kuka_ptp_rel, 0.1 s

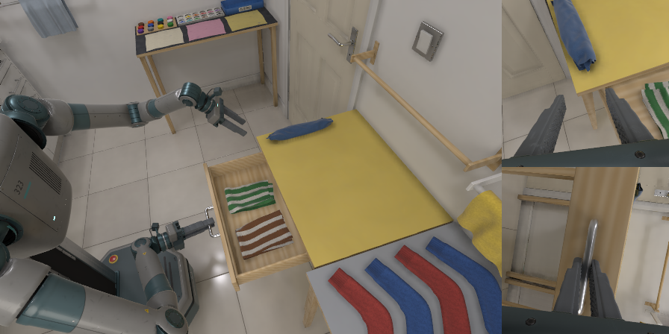R joints 41 23 -114 112 -48 -92 16, 497 -17 684, 96 21 -21, 20 3 98, 12. L joints 37 37 -29 107 37 -80 23, 733 282 848, 65 -14 -75, -21 -98 0, 60. Torso joints 646. Base. Camera 582 -583 1641, 12 63 -77, 95 -29 -9

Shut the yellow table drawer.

R: PTP_REL {A1 0.58, A2 0.07, A3 0.60, A4 -0.82, A5 0.72, A6 1.21, A7 0.34}
R: GRIP(8.6)
